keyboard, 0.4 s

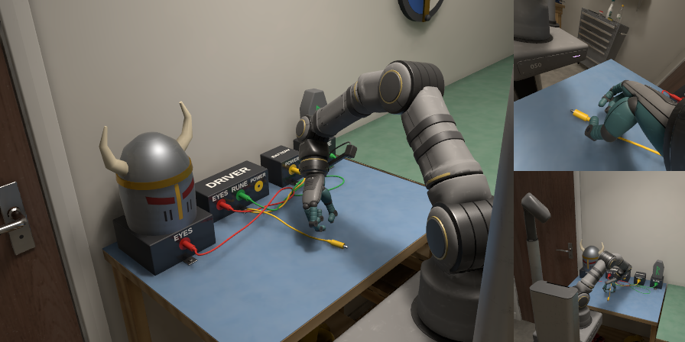R 109 614 963, 34 91 -24, -57 0 -82, 13, tips 15 21 91, 15 57 92, 6 37 62. Base. Camera 655, -3 44 90, 100 7 0

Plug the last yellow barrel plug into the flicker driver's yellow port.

> d12 f30 s10 q2
